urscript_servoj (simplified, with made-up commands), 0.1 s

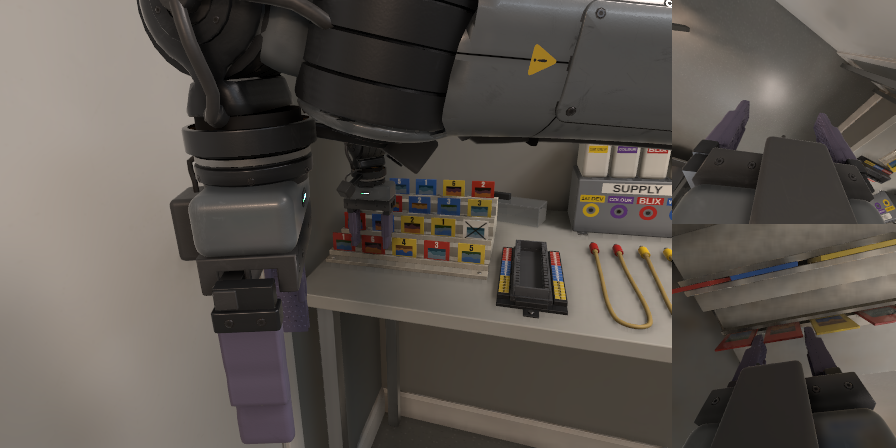R joints 66 46 -118 67 -42 0 -133, 452 -413 53, 0 0 -100, -93 36 0, 56. L joints 20 -5 1 85 -18 -106 17, 539 199 221, 0 0 -100, 0 -100 0, 94. Torso joints 787. Base. Camera 487 438 397, 4 -94 -34, -100 -2 -6
right: servoj([1.1482, 0.7943, -2.0614, 1.1771, -0.7292, -0.0031, -2.3133])
right: rq_move(103)
left: servoj([0.3524, -0.0809, 0.0224, 1.4878, -0.3068, -1.8521, 0.3023])
left: rq_move(0)
set_torso([0.787])
set_base([0.000, 0.000, 0.0000])

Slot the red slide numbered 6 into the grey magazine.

right: servoj([1.1425, 0.7913, -2.0621, 1.1687, -0.7229, -0.0017, -2.3159])
